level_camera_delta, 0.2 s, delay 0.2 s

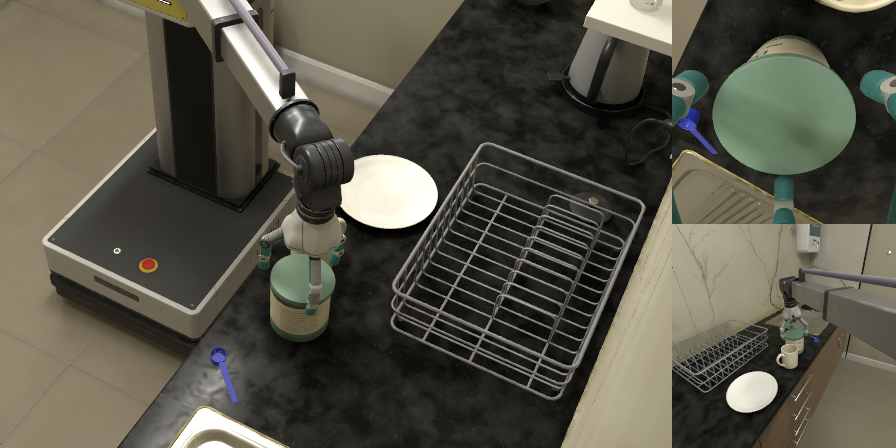R 23 1229 1015, -8 100 -3, 95 7 -31, 119, tips 0 -67 147, 58 34 146, -58 34 147. Camera 1344, 5 73 68, 100 -6 0

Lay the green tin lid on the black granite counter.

R500500500500500500478t500512500i489494500m511494500
